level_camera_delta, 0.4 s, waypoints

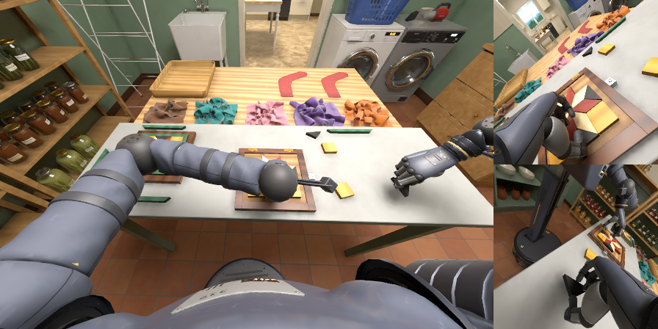R 496 459 259, 0 100 -1, -97 0 -23, 17, tips 17 24 107, 17 67 109, 6 43 69, -10 41 61, -21 40 55. L 99 458 261, 6 100 1, -13 2 -99, 16, tips 17 -25 106, 17 -68 108, 6 -43 74, -9 -41 66, -21 -39 59. Camera 502, 0 80 60, 100 0 0

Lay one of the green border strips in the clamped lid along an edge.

R401487512498506500485t500506498i501492497m500500496r500501496l500500498 L399500514500526501499t499499500i500503499m500500500r499500500l500501500
